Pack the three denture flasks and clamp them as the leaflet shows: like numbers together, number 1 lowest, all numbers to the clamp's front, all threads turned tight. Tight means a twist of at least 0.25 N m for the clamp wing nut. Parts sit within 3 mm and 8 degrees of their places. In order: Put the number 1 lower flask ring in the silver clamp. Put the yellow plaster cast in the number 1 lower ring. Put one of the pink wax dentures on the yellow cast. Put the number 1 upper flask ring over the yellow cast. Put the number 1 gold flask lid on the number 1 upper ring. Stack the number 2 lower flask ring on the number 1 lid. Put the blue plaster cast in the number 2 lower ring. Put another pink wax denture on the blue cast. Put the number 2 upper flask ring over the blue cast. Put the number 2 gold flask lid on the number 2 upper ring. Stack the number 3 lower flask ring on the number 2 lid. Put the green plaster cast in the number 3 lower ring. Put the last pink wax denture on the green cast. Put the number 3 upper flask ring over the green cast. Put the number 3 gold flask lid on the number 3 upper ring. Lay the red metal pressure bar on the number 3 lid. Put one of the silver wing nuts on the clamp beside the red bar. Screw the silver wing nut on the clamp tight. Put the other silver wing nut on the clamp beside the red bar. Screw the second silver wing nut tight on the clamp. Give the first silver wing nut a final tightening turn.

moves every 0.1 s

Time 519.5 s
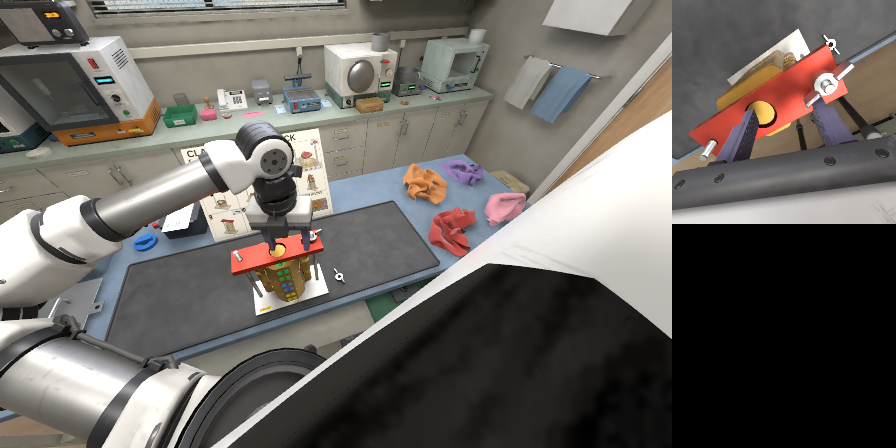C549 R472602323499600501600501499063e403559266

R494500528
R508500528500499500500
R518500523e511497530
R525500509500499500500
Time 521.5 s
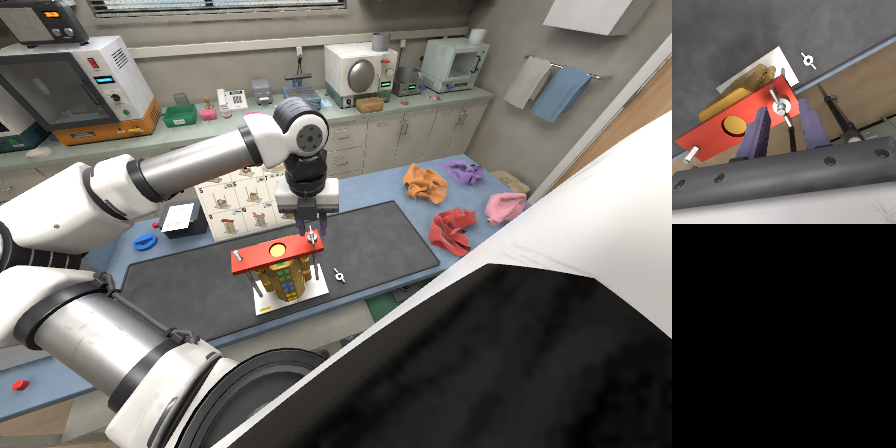C549 R487595328499600500600501499034e411552281

R526473504492521508500
R532491505489528511500
R529511505486532511531
R520526502484533510500e537504544
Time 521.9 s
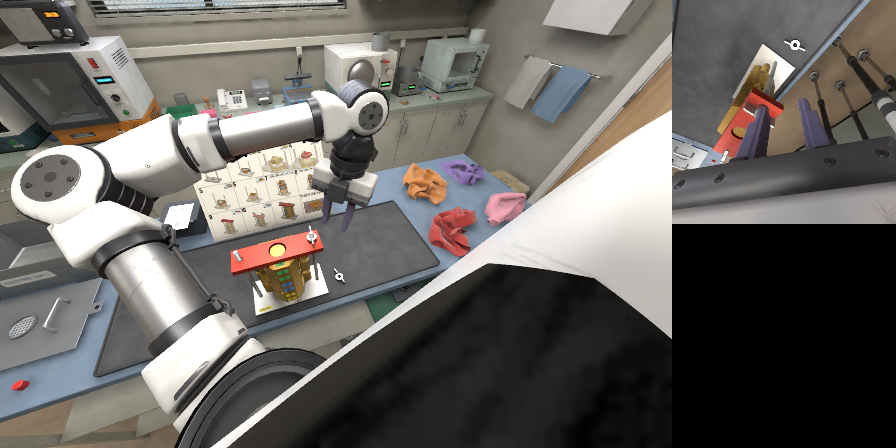C549 R499594330480597486589512455034e426545300

R511535500482532509500e531504533
R505542499481531507500e529507528
R501546499481528505500e525510524
R500550499487519503500e518514519
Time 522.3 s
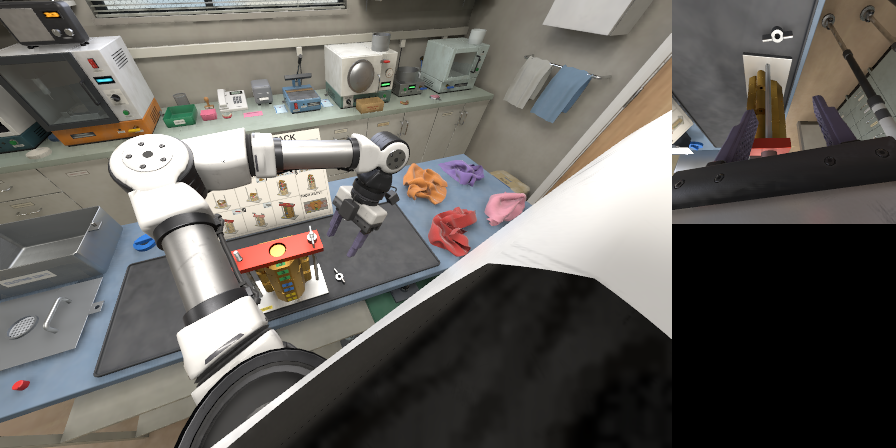C549 R501613330461588473560502420065e439549314

R500552499494509501500e514510513
R500553499498503500500e509512510
R499551499
R500542500
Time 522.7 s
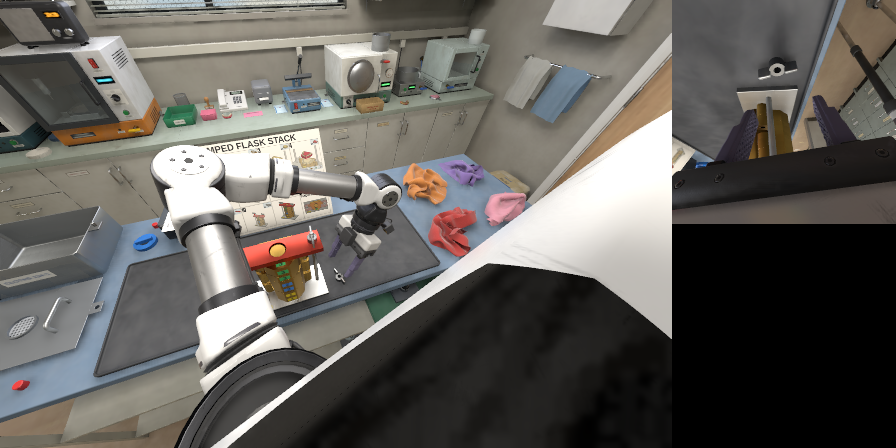C549 R501635329458586471556500417065e444556319

R500530500
R500515500
hold
hold
hold
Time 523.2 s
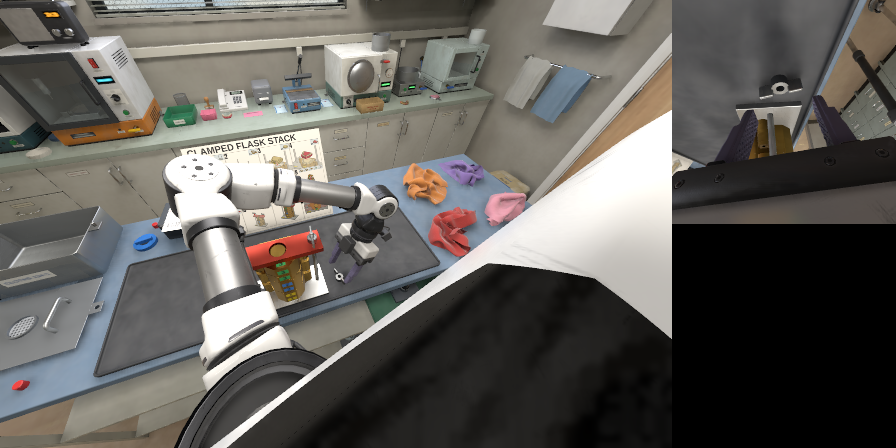C549 R501641329459587472556500417065e444560320

hold
R501511501
R501521502
R501522501
